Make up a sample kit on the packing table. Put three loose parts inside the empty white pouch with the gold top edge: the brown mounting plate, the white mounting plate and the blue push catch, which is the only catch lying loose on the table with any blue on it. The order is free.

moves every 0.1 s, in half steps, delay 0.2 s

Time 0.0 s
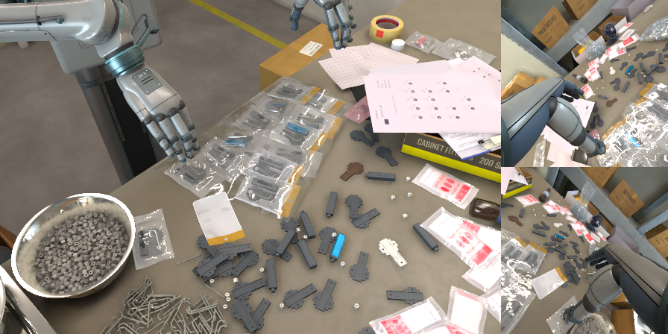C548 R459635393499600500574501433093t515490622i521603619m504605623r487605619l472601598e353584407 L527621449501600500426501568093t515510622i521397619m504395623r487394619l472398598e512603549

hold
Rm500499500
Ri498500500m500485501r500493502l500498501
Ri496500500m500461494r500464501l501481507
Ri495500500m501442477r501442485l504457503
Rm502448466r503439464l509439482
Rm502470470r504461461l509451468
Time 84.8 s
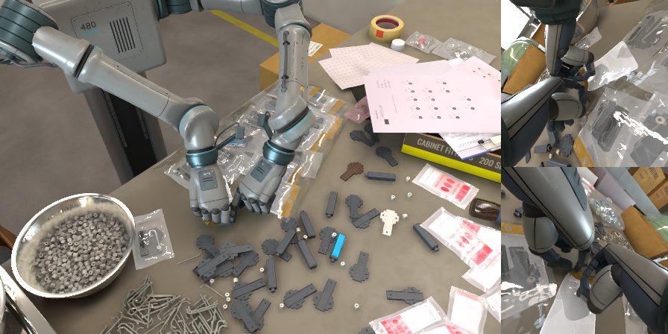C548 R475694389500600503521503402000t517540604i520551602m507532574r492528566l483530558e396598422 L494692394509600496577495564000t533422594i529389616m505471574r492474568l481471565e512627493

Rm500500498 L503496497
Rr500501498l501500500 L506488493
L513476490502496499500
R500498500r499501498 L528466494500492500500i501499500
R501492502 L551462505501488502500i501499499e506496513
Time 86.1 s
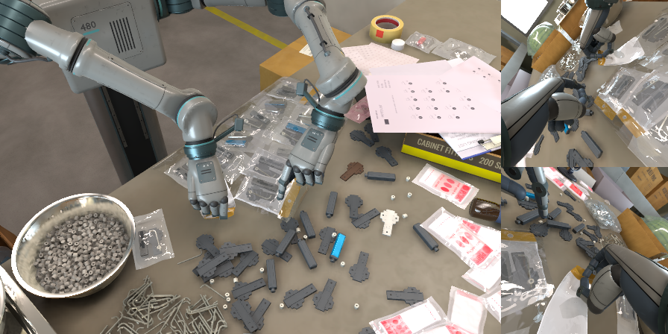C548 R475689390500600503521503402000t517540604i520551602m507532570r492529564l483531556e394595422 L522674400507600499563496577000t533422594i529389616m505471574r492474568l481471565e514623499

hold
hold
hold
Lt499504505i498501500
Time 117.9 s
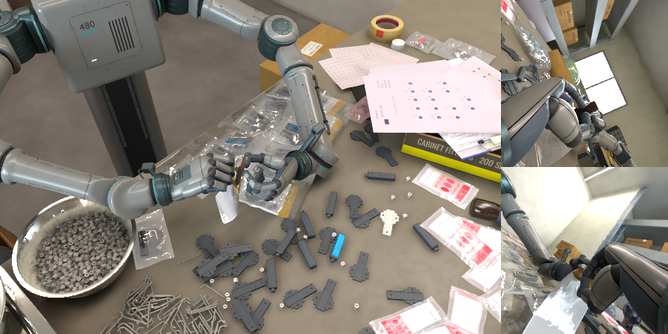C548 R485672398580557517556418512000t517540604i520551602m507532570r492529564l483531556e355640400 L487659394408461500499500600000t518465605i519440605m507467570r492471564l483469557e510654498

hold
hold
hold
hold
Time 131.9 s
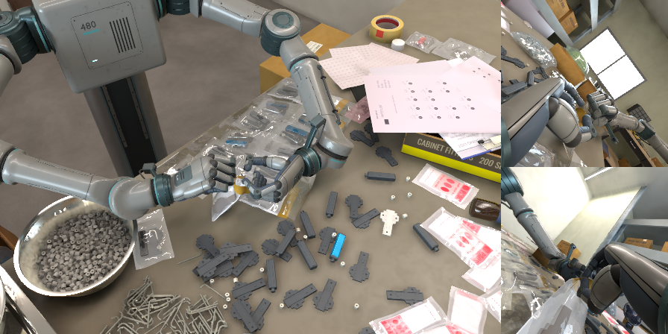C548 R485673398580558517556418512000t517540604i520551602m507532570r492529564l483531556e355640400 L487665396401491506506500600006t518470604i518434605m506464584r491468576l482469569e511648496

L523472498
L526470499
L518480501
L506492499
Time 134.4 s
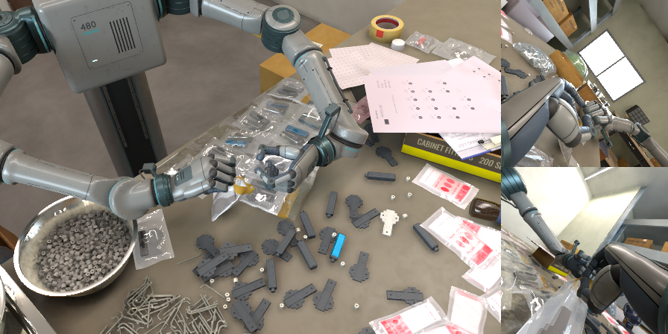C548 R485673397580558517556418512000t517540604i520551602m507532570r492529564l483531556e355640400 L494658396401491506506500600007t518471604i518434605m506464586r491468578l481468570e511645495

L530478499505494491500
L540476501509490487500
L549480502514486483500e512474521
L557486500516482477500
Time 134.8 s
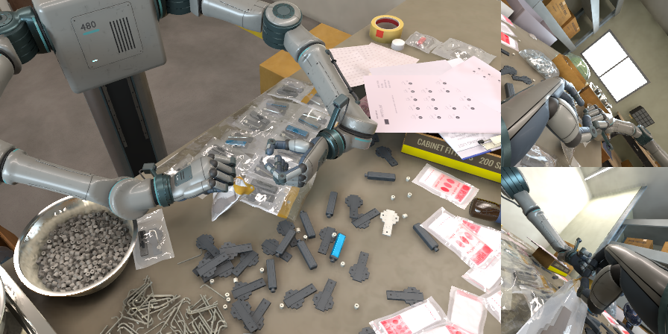C548 R485673398580558517556418512000t517540604i520551602m507532570r492529564l483531556e355640400 L499654395400495503503498600008t518471604i518433605m506464586r491468578l482468570e512643495

L562496500518478472500
L559506499521476468500
L556514498521476468500
L556518497522476470500
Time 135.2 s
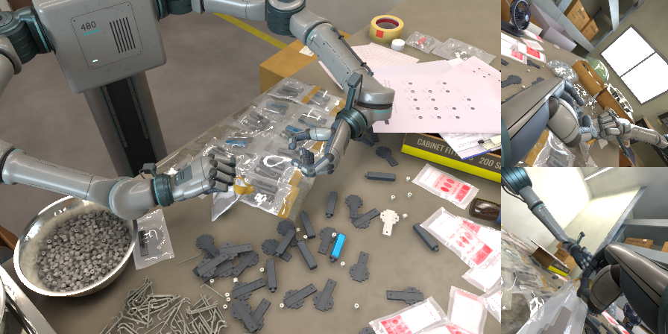C548 R485673398580558517556418512000t517540604i520551602m507532570r492529564l483531556e355640400 L512653395402514489487486598008t518471604i518433605m506464586r491468578l482468570e514636499

L556520497523474468500
L554522497523474468500
L551522496523476468500
L550522495523476468500
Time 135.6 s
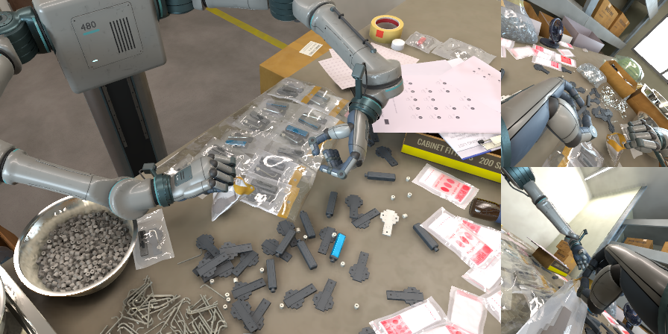C548 R485673398580557517556418512000t517540604i520551602m507532570r492529564l483531556e355640400 L524658394412540476464476590008t518471604i518433605m506464586r491468578l482468570e516628503

L552520494521476468500
L552522494523476468500
L552522494523474468500
L550522495521474468500e492476482
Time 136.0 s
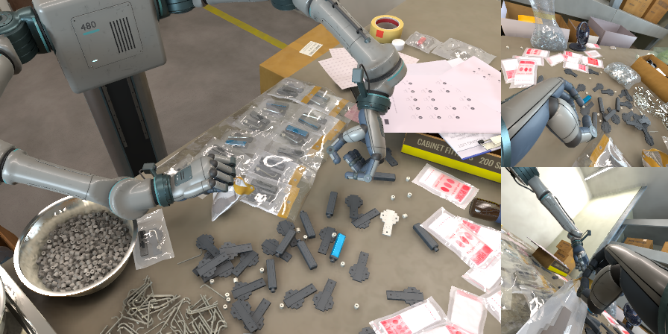C548 R485673398580558517556418512000t517540604i520551602m507532570r492529564l483531556e355640400 L536663393429563470443473577008t518471604i518433605m506464586r491468578l482468570e515621503

L550524495523476468500
L549526491523476468500
L547528487523474468500
L543532484523474468500
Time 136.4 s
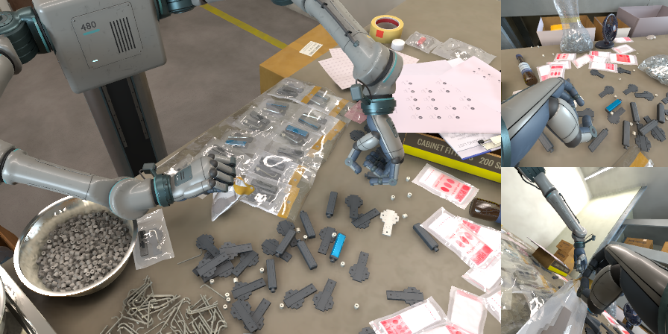C548 R485673397580558517556418512000t517540604i520551602m507532570r492529564l483531556e355640400 L548669392452582470424477561008t518471604i518433605m506464586r491468578l482468570e513616499

L537538479523476468500
L530544473522478470500
L518544472517480475500
L512540473514484478500
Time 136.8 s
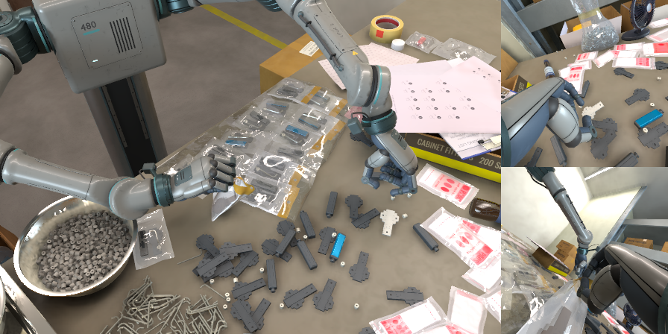C548 R485673398580557517556418512000t517540604i520551602m507532570r492529564l483531556e355640400 L559677388478595478410489542008t518471604i518433605m506464586r491468578l482468570e506613487

L507534477510488484500
L505528482507492490500
L503522488504496494500
L501514493
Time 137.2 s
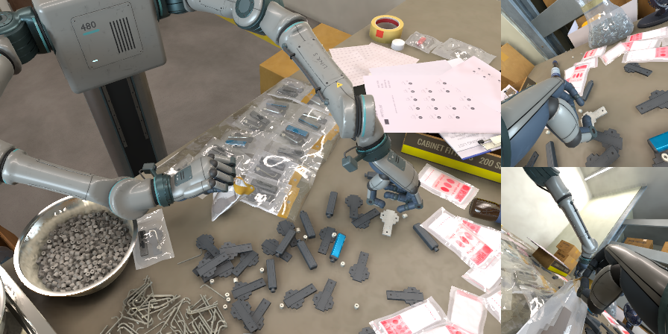C548 R485673398580558517556418512000t517540604i520551602m507532570r492529564l483531556e355640400 L562685383494599486405499531008t518471604i518433605m506464586r491468578l482468570e497623472

L501506497
hold
hold
L501512497
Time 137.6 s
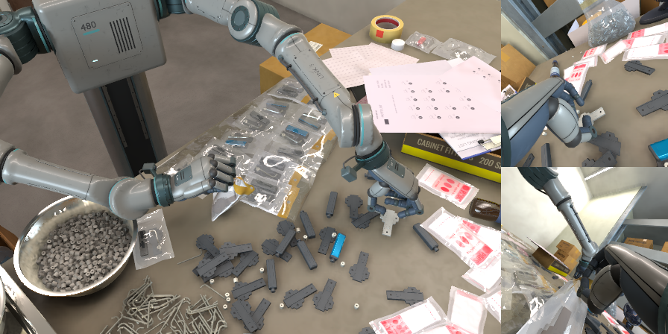C548 R485673398580558517556418512000t517540604i520551602m507532570r492529564l483531556e355640400 L562687383495599487405499531008t518471604i518433605m506464586r491468578l482468570e496626470

L501522497
L500526496
L500526496
L499522498
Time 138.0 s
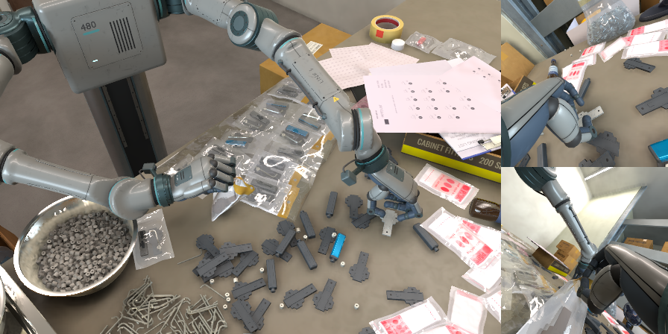C548 R485673397580558517556418512000t517540604i520551602m507532570r492529564l483531556e355640400 L563690382495599487405499531008t518471604i518433605m506464586r491468578l482468570e495628470

L500516500
L502514499
L499514498
L499508498
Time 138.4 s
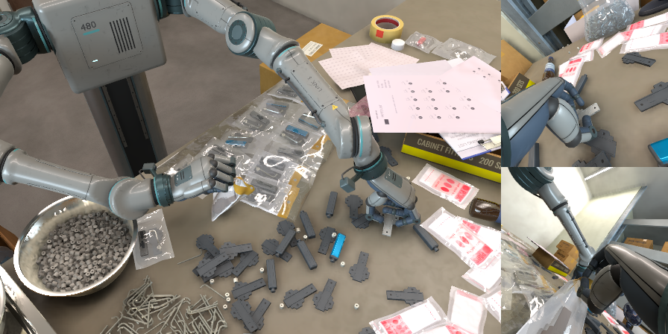C548 R485673397580558517556418512000t517540604i520551602m507532570r492529564l483531556e355640400 L563694382495599487405499531008t518471604i518433605m506464586r491468578l482468570e494633468

hold
hold
hold
L500504500
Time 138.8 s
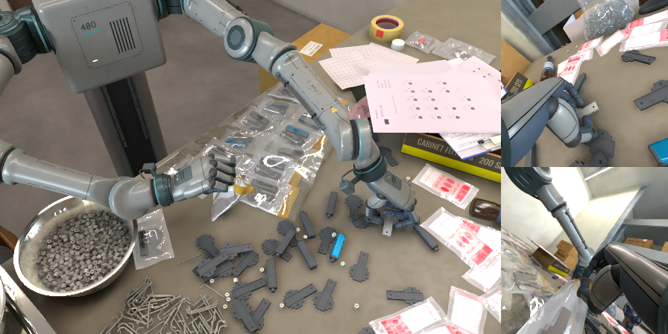C548 R485673398580558517556418512000t517540604i520551602m507532570r492529564l483531556e355640400 L563695382495599487405499531008t518471604i518433605m506464586r491468578l482468570e493635468

L500508500
hold
hold
hold
Lt499495500i500505499
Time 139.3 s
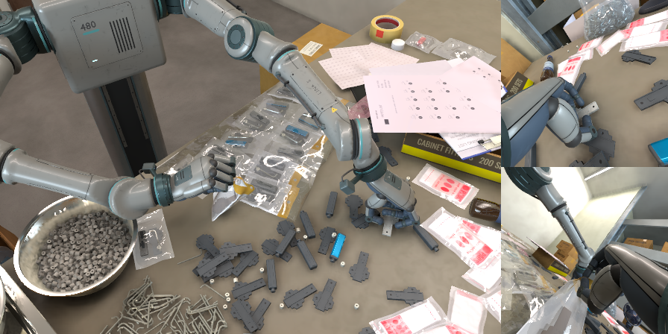C548 R485673398580557517556418512000t517540604i520551602m507532570r492529564l483531556e355640400 L562695382495599487405499530008t518471604i518433605m506464586r491468578l482468570e493635468

L501506497i501505499
Li501505499
Lt500497500i501505499
Li500505499
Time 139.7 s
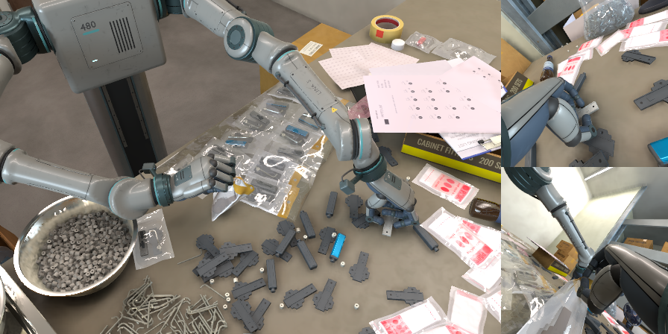C548 R485673398580557517556418512000t517540604i520551602m507532570r492529564l483531556e355640400 L562695382495599487405499531004t518469604i518437605m506464586r491468578l482468570e492636467

Lt500502500i500501500
Lt500498498i500503498m500500499r500501498l501500499
Lm500501497r500501496l501500497
Lt501496498i501504498m500502496l501501497
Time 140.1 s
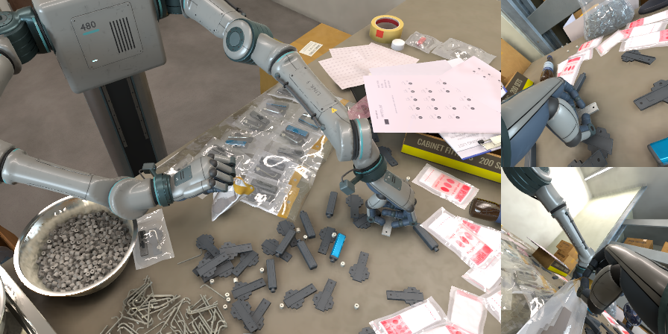C548 R485673398580557517556418512000t517540604i520551602m507532570r492529564l483531556e355640400 L562695382495599487405499531000t517467604i519441604m506464586r491468578l482468570e492636467

Lt500496498i501505498m500502496r500501496l501501497
Lt500496498m500501496r500501496l501501497
Lt500495497i501507497m500501496r500501496l501500497
Lm500501496r500501496l501500497
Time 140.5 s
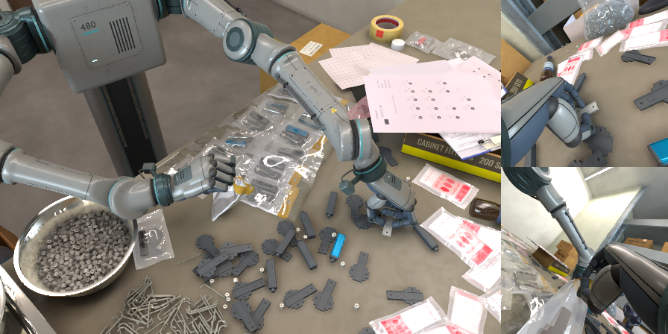C548 R485673398580557517556418512000t517540604i520551602m507532570r492529564l483531556e355640400 L563695382495599487405499531000t518466604i519441604m507466583r491469575l482469567e492636467

Lt500494497i501508496m500501496r500501496l501500497
hold
L500506500t500493496i502509495m500501496r500501496l501500498
L500504500
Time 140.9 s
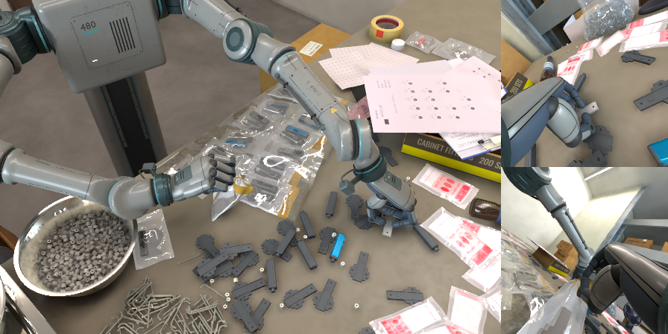C548 R485673398580557517556418512000t517540604i520551602m507532570r492529564l483531556e355640400 L563695382495599487405500531000t518466604i519440604m507467578r492470571l482469563e492636467

Lt500492495i502511494m500500496r500500496l501500498
hold
Lt500491494m500500497r500500496l501500498
hold
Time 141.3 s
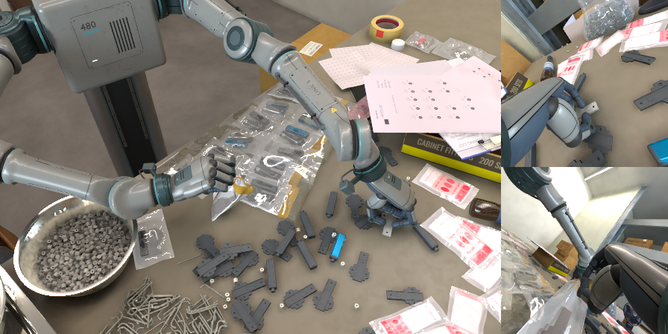C548 R485673398580557517556418512000t517540604i520551602m507532570r492529564l483531556e355640400 L562695382495599487405499531000t518466604i519440604m507467574r492471568l482469560e492636467

hold
L500502500
hold
L502500499t500493495i502510494m500500499r500500498l501500499
L502498499t500496497i502507497
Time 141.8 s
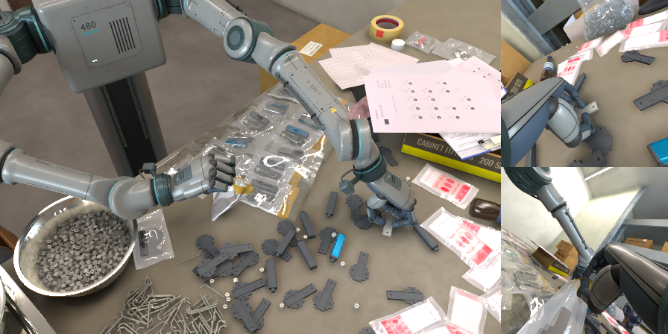C548 R485673398580557517556418512000t517540604i520551602m507532570r492529564l483531556e355640400 L562695382495599487405499531000t518466604i519440604m507467571r492471565l483469558e493635468

L500496500t499497497i501506497
L500492500
L500488500
L501482497t500497497
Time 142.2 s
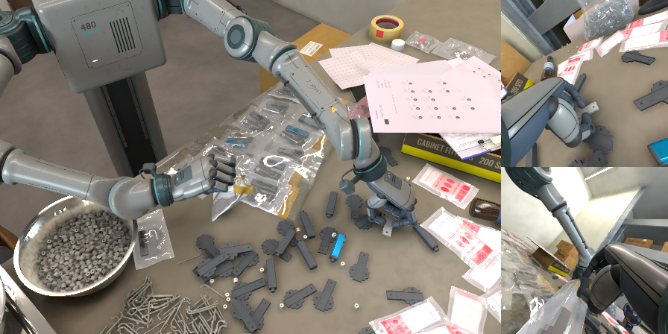C548 R485673398580558517556418512000t517540604i520551602m507532570r492529564l483531556e355640400 L563695382495599487405499531000t518466604i519440605m507467570r492472564l483469557e493634468

L502476499
L500476500
L500482500
hold
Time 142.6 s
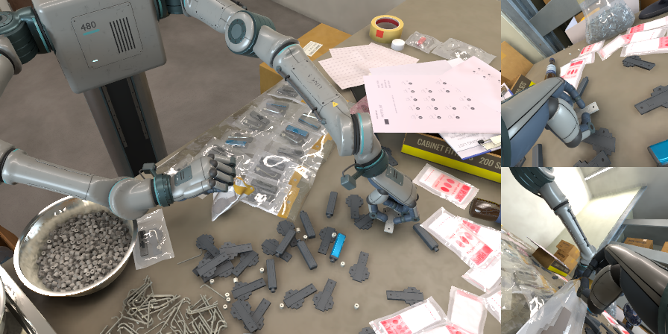C548 R485673397580558517556418512000t517540604i520551602m507532570r492529564l483531556e355640400 L563691382495599487405499531000t518466604i519440605m507467570r492472564l483469557e494631468

hold
hold
L497498499
L494492501
